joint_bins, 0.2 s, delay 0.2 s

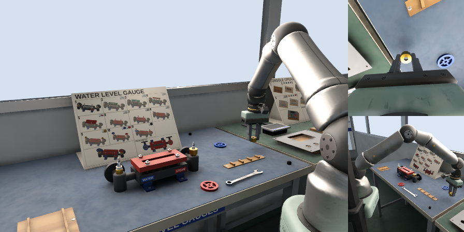R joints 82 52 -4 75 4 54 -16, 98 -631 897, 0 0 -100, 95 32 0, 28. Torso joints 544. Camera 321 472 1262, 12 -96 -24, -99 -12 0

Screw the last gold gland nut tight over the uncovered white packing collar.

122 109 137 145 120 130 104 0 128
